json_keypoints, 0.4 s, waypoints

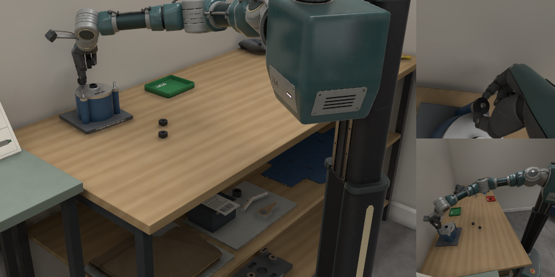R 475 -702 118, 0 0 -100, 12 -99 0, 13, tips 16 28 124, 15 68 125, 6 43 73, -10 40 65, -21 39 59. Base. Camera 514 959 731, -23 -86 -45, -97 26 1
{"arm": {"points": [475.2, -701.8, 238.5, 473.0, -685.5, 118.5, 477.1, -717.9, 118.4], "thumb": [15.7, 27.7, 123.6], "index": [14.7, 67.7, 125.1], "middle": [6.1, 43.0, 72.8], "ring": [-9.8, 40.1, 64.7], "little": [-21.3, 38.9, 58.6]}, "base": [0.0, 0.0, 0.000]}

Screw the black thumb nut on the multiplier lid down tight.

{"arm": {"points": [484.6, -691.6, 238.9, 478.3, -672.8, 118.9, 490.8, -709.9, 118.9], "thumb": [14.8, 22.4, 124.2], "index": [15.3, 70.0, 125.0], "middle": [6.1, 43.7, 73.6], "ring": [-9.9, 40.6, 65.8], "little": [-21.2, 38.9, 59.8]}, "base": [0.2, -0.2, -0.001]}
